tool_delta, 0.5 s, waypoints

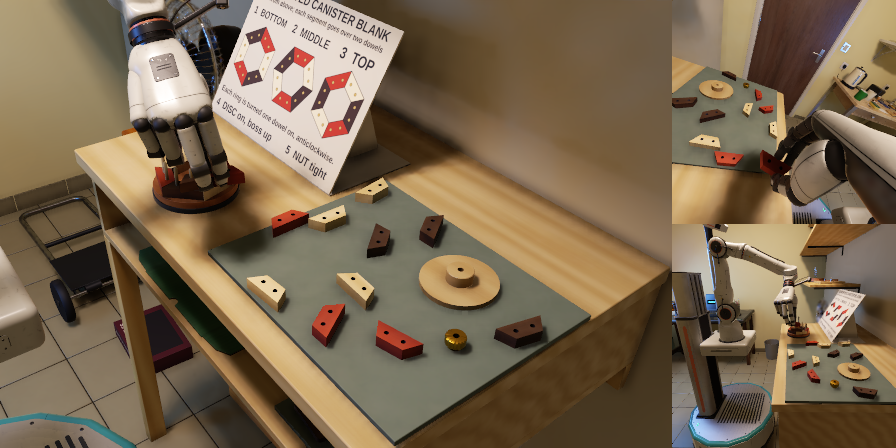R -179 534 899, 16 99 4, 29 -1 -96, 21, tips 22 45 176, 34 89 177, 9 87 178, -14 59 81, -31 59 74. Base. Camera 661, 1 57 82, 100 -2 0

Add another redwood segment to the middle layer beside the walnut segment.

R482446469493499541486t501513496i499494498m500493497r499503498l500501498 B500500500
